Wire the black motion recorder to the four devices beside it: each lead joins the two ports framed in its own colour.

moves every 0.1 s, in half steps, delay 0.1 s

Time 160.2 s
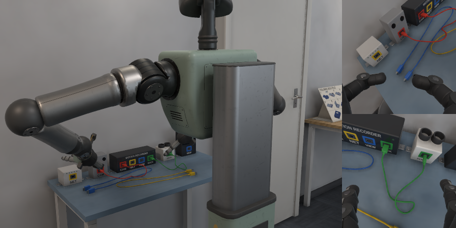C511 R501622684452570554560481578126t500425645i523602629m500574647r477603629e616562648 L409615600489557581592537486039t500529630i523400631m500472632r477397629e403538475

Lt500541514m500461513
Lt500536506m500467504
Lt500524499m500481499
hold
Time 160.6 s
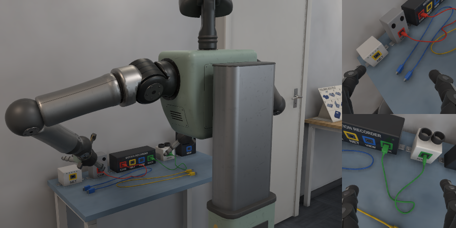C511 R501622684452570554560481578126t500424645i523602629m500574647r477603629e616562648 L409615600489557581592537486120t500569647i523399631m500431647r477397629e403538475

hold
R500498498 Lt500501500i500498498m500501500
R495498492498498502500t500504500m500496500 L500502500500502500500t500497500m500504500
R485496483494494504500t500507500m500493500 L500504502500504498500t500493500m500508500
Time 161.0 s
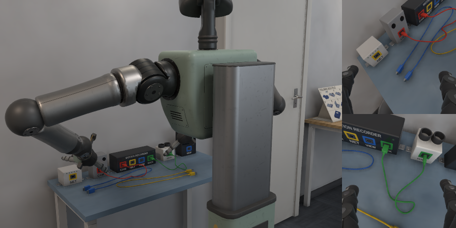C511 R500622683452570553560482578126t500425645i523602629m500573647r477603629e615562648 L409616600490557581592537486126t500574645i523400631m500429647r477397629e402538475

R472496472487488507500t500510500m500490500 L498508504498510498500t500490500m500510500
R461494461483482509500t500510499m500490499 L496512504496512498500t500489500m500510500
R457496457481480509500t500509499m500490499 L496514504496514496500t500491500m500510500
R457496457481480511500t500508499m500490499 L494516504498514496500t500492500m500511500
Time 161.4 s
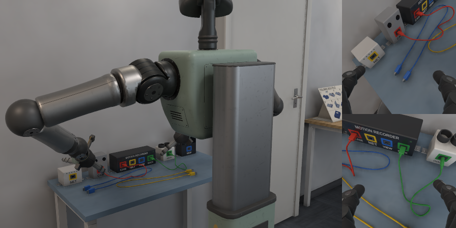C511 R492621675442572539551495586105t500437645i523602629m500560647r477603629e612564648 L408618602498559581591534478104t500562646i523400632m500441647r477397629e402539477

R457496457481480511500t500507500m500490500e479506508 L494516504498514496500t500494499m500511500
R457494455481480511500t500506500m500489500e475506510 L496516504496514496500t500494499m500511500
R457494455481480511500t500507500m500489500e473510508 L496514506496514496500t500493499m500511500
R455496457481480511500t500508500m500488500e471514506 L496514506496514496500t500492500m500512500
